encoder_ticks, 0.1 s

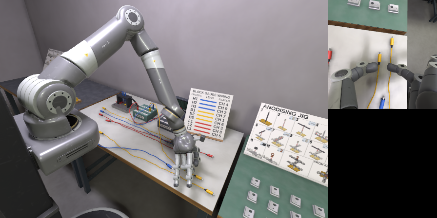R joints -5 56 -37 121 -69 2 -136, 434 -349 60, -1 -53 -85, -99 -12 9, 22, tips 0 -24 158, 30 124 158, 0 22 160, -30 125 157. Torso joints 849. Camera -100 -551 667, 70 52 -49, 61 -79 4
1990,2680,1632,3430,1263,2066,505,22,0,-24,158,30,124,158,0,22,160,-30,125,157,849

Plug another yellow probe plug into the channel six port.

1874,2797,1543,3417,1324,2019,579,22,0,-24,158,30,125,157,0,22,160,-30,124,157,849
